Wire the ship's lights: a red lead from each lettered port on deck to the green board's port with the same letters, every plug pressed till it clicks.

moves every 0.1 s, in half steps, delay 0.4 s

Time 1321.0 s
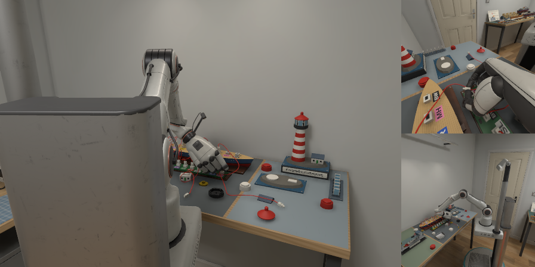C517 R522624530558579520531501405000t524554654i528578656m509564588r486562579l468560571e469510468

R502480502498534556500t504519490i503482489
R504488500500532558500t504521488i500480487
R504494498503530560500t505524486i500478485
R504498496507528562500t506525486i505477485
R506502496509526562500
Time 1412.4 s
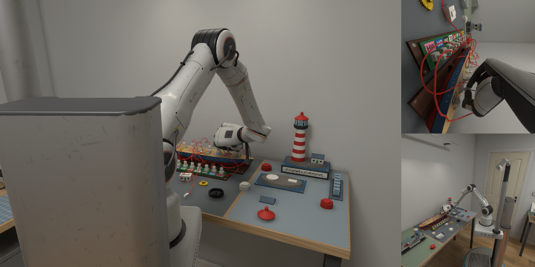C517 R529613561517560578406487531000t523553654i526579656m509564589r486561579l469560572e508499447

R500504498
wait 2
R500506498
R500508498
R500508496
R500510496
hold
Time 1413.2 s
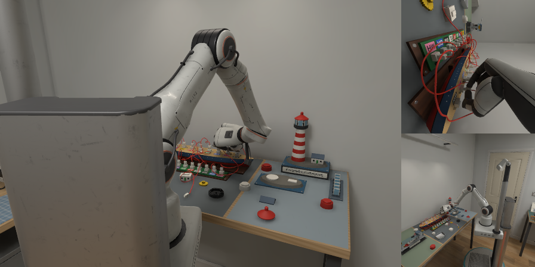C517 R529613561517560578406487531000t523553654i526579656m509564589r486561579l469560572e508499447

R500512496
hold
hold
hold
R500514496
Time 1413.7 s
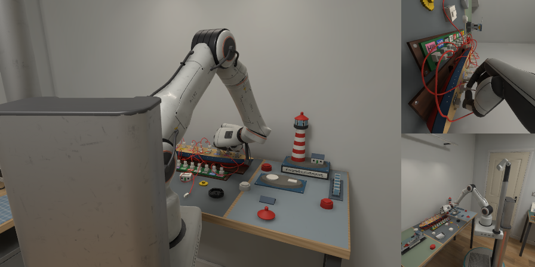C517 R529613560517559578406487531000t522553654i526579656m509564589r486561579l469560572e508499447

R502516496
R502518496
R502518496
R502520496
hold
hold
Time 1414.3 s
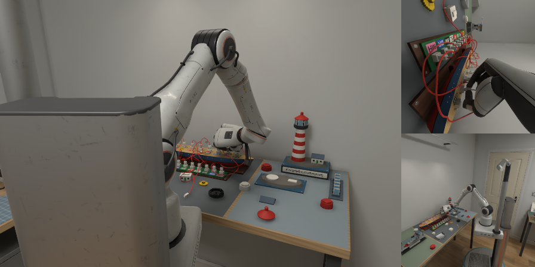C517 R528613560517559579406487531000t521553653i526580656m509564589r486561579l469560572e508499447

R500514498500506502500
R500510498500512502500
R500510498500516502500
R502510498500518502500
R502512498
R502514498
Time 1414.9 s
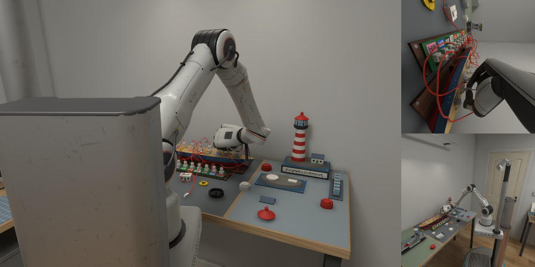C517 R528614560519559578406487532000t520554653i526580656m509564589r486561579l469560572e508499447

R504518496500498500500
R504520496
hold
hold
R502516498500498504500
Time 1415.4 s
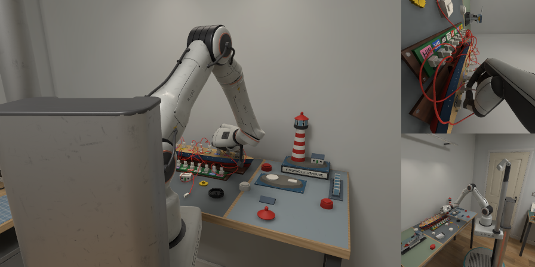C517 R529614560526560576410486542000t520554653i526580656m509564589r486561579l469560572e505497446

R502512498502496506500
R502512498502496506500
R502512500502498506500
R502516498502498504500
R502520498
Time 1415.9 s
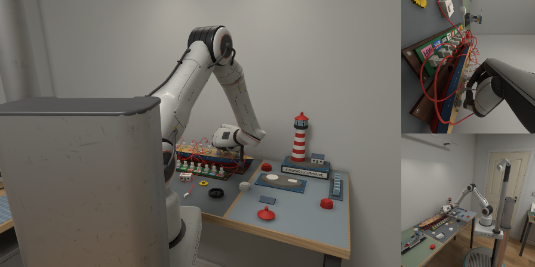C517 R529614560524559577410485540000t520554653i526580656m509564589r486561579l469560572e506497446

R502522498
R500524498
hold
hold
R500516498500502502500
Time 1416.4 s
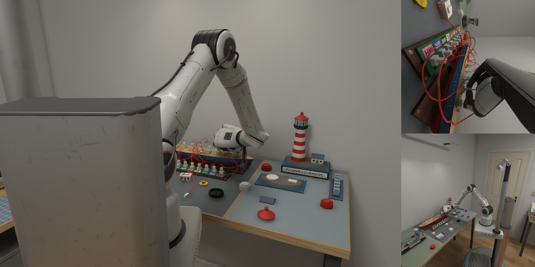C517 R529614560520558579409481538000t520554653i526580656m509564589r486561579l469560572e508499447

R500512498500504502500
R500508500500508500500
R500504500500510498500
R498502500500510498500
R498502500500508498500
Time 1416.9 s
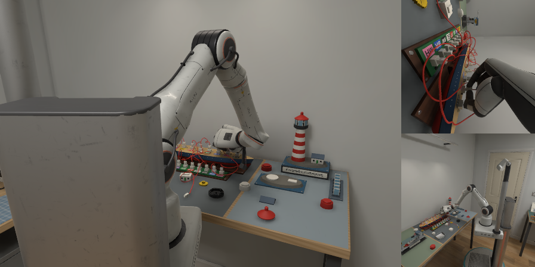C517 R529614560521558578410480539000t519554652i526580656m509564589r486561579l469560572e508499447

hold
R500502498500502498500
hold
hold
hold
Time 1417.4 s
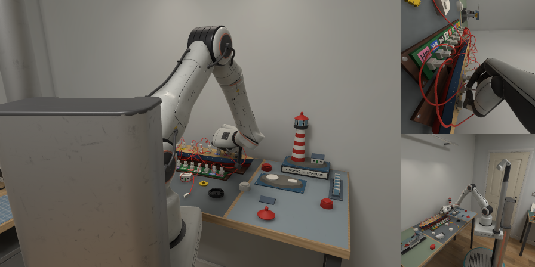C517 R529614560527559576413481545000t520554653i526579656m509564589r486561579l469560572e505497446

R500502500
R500504500
R500506500500502500500
R500508500
R500510500500500500500
R500512500
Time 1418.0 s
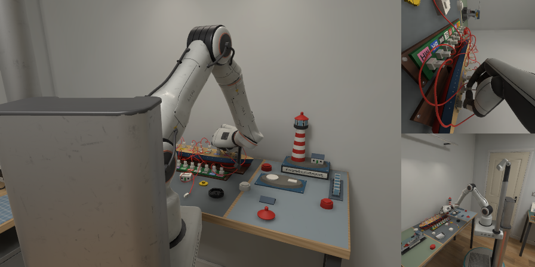C517 R529614560528559576413482546000t520554653i526579656m509564589r486561579l469560572e505497446

R500514500500502500500
R500516500
R500518500
hold
hold
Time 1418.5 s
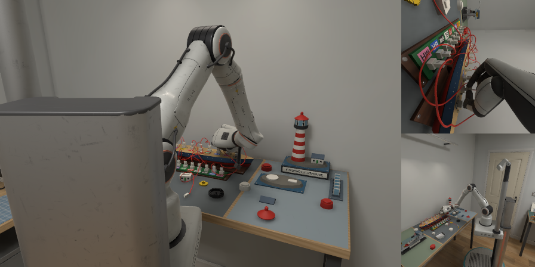C517 R529614560528558576413482546000t520554653i526579656m509564589r486561579l469560572e505497446

R500512500500504502500
R500506498500508506500
R500504500503512508500
R500502500505514508500
R500504500502510504500
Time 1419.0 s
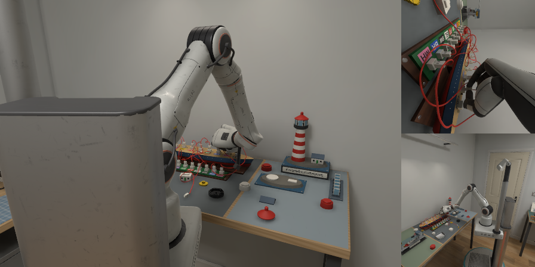C517 R529614560529558576414481547000t520554653i526580656m509564589r486561579l469560572e505497447

R498506500502504502500
R500510500
R500512500
R500514500
R500518500
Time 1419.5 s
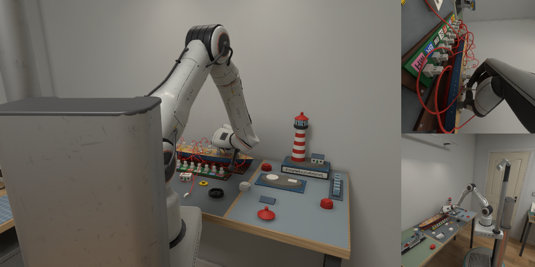C517 R529614560532559574420476554000t520554653i526579656m509564589r486561579l469560572e504496447

R500520500
R500520500
hold
R498520500
hold
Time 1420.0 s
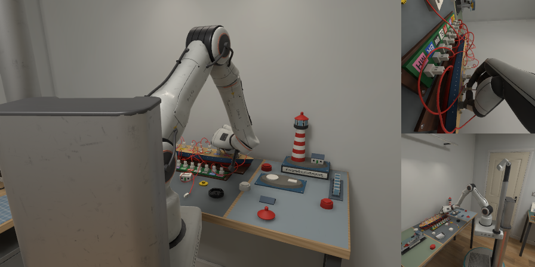C517 R529614560532558575420475554000t520554653i526579656m509564589r486561579l469560572e504497447

hold
R500510498t508521490i505478487m500500501r500500501l501499501
R500500498t506511495i502488493m500500503r500500504l501498505
Rt505499501i500501499m500499508r500497510l501497509
R502500500t504495501i499506500m500498509r500496511l501498507
Rt505495502i499506501m500499506r500498508l500499503
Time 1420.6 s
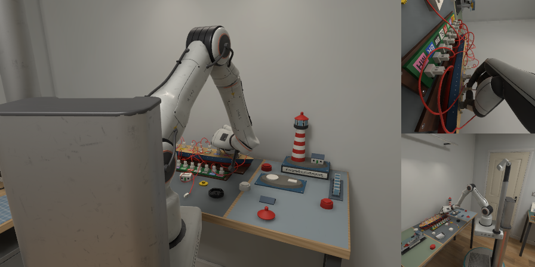C517 R529614560532558575420475554000t519554653i526579656m509564589r486561579l469560572e505497447

R500498498t504495502i499505501m500500503r500499504l500500502
R500494498m500500503r500500503l500500502
R500490498498500500500t503496501i500501500m500500503l501500502
R498484500489492493500i500499500m500500503r500500501l501500502
R496478502479484488500t500499500m499500503
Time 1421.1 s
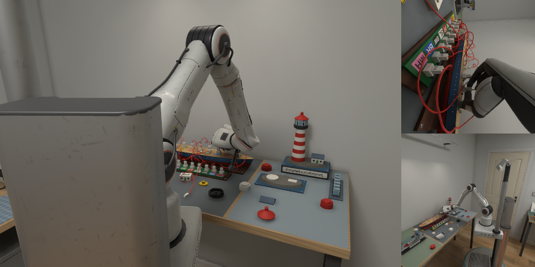C517 R530614560532559574420475554002t523550654i525584656m509562599r486557592l469556580e504496447

R498478502475480484500t498501500m499500503l500499502
R500482502475482484500t498502500m500500503
R500488500485490491500
R500494500
hold
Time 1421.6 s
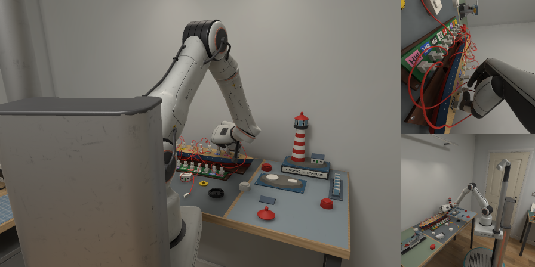C517 R529611561530564570414486549007t526546655i525586657m509562603r486557594l470556584e502493445

R500498498500500500500
hold
Rt500502500i501497500
Rt500504500i501495500
R500498496t500504500i501495500
Rt500504500i500495500
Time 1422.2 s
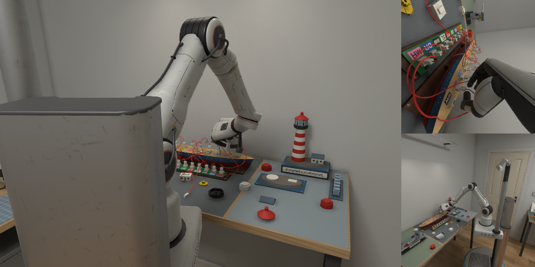C517 R529609561529569566410495544005t525548655i525586657m509562605r486557594l469555585e501492444

Rt500503500i500495500
Rt499504500i500495500
R498500498t500504500i501495500
R500502498t501503497i501496497m500500499r500500499l501500499
R500506498t502510494i502489493m500500496r500500496l501501497
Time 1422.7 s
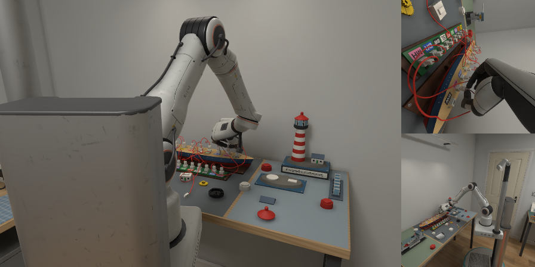C517 R529609560529569566410495544000t525553655i526579657m509562605r486557594l469555585e501492443

R500508498t503517490i503483489m500499495l501501496
R498510498t503519490i504483489m500500495r500500496l501501496
R498514498i503481489m500500495r500500496l501501496
R498514496t504520490m500500496r500500496
R496516496t504520489m500500496r500501496l500501497
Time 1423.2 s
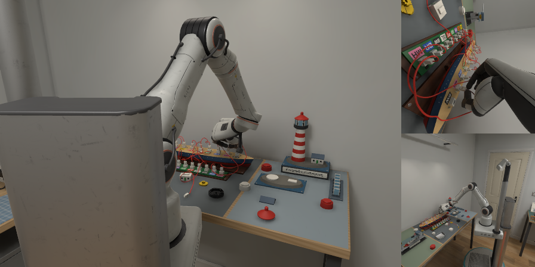C517 R529610561529569566410495544000t524553655i526578657m509562603r486557592l470556582e501492444

R496518496m500500496r500501496l500501497
R496518496m500500496r499501496l500501497
Ri504481488m500500496r499501496l500501497
hold
Rm500501497r500502498l500501498
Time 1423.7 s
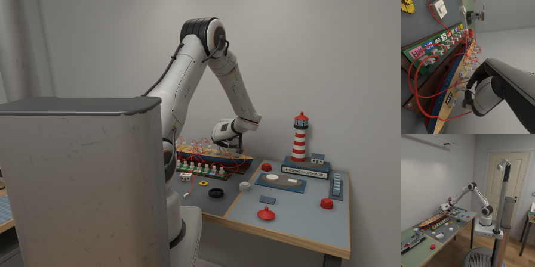C517 R529610561529569567410495544000t522553655i526578657m509562595r486557585l470557577e501492444

hold
Rm500502499r500502498
hold
hold
hold
hold
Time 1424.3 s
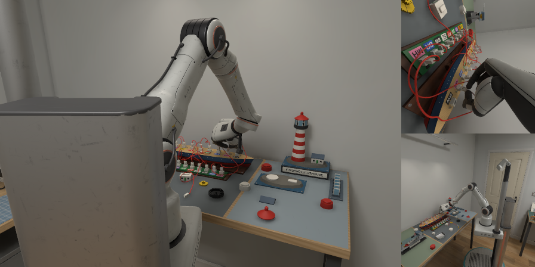C517 R529610561529569566410495544000t522553655i526578657m509564589r486560580l469559572e501492444

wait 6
R496514494
R494512494
hold
R494514494
R492514495
R492516495
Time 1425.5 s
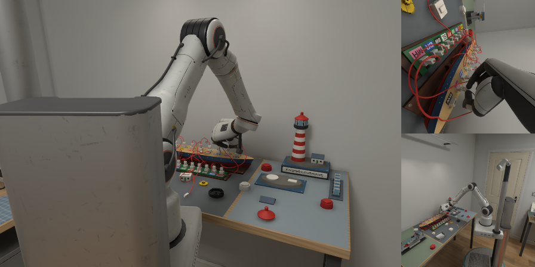C517 R529610561529569566410496544000t522553655i526578657m509564589r486560579l469559572e501492444

hold
hold
R496516494
R493516492
R493518492
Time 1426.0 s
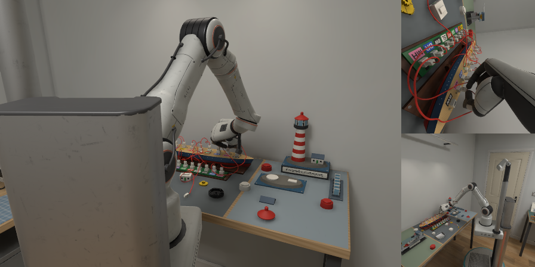C517 R529610561529569567410496544000t520553655i526578658m509564589r486560579l469559572e501492444

R498518494
R498520494
hold
hold
R498520494
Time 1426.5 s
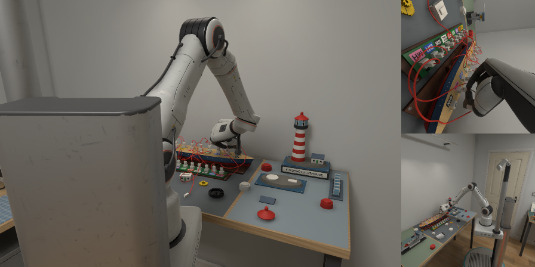C517 R528611561529569567410495544000t520554655i526578658m509564589r486560579l469559572e500492444

R500522494
R500524494
R500524494
hold
R500524494
hold
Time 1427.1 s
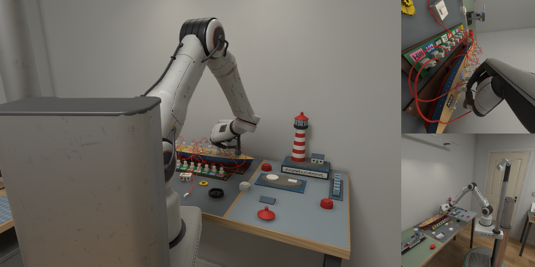C517 R528611561529568567410495544000t520554654i526579658m509564589r486560579l469559572e501492444

hold
R502524494
hold
R502524494
hold
R502522494
R502522494
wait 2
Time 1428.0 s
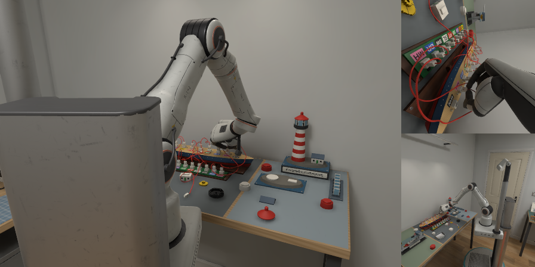C517 R528612561529569567410495544000t520554654i526579657m509564589r486560579l469559572e501493445

hold
R501522492
R501524492
hold
hold
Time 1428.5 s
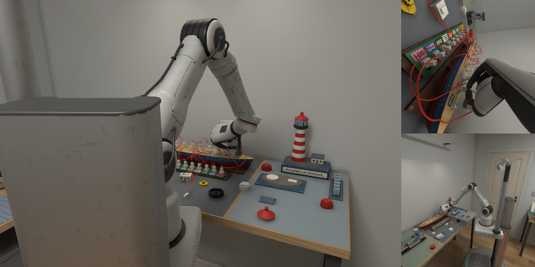C517 R529612561529569567411495544000t520554655i526579657m509564589r486560579l469559572e501493445

hold
R500512494t506517491i503482490m500500501r499500501l500500501
R500502496t505508495i501492494m500498507r499500504l501499502
R500502494t503497499i498503498m500497511r500497512l501497506
R500504494t502494500i496508500m499500509r500499508l501497510
Rt502493501i498508501m499502506r500499504
Ri499506501m500500503r500500503l501499505
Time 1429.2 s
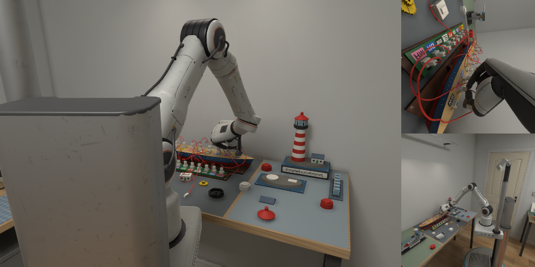C517 R529612561529569566411495544000t521554655i528579657m509564590r486560580l469559572e501493445

R498496500500500500500m500500503
R498492500t500500499i500501500m500500503r500500503l501500502
R500490500t500501500m500500503r500499502l500500501
R502490500t500501500i500499500
hold
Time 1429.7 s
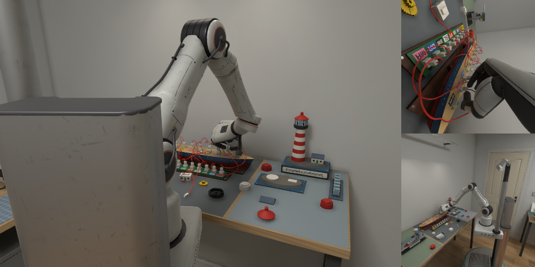C517 R529612560529569566410495544006t524547655i525586657m509563602r486558590l470556583e501493444

Ri500499500
R498498498
hold
hold
hold
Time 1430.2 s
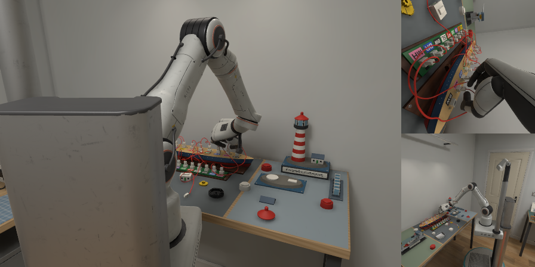C517 R529610561529569566410495544006t524547655i525587657m509562605r486557593l469555585e501492444

R495494488
R490490479
R484484475
R474482476
R461484489498500500500
R452488506
R457494519
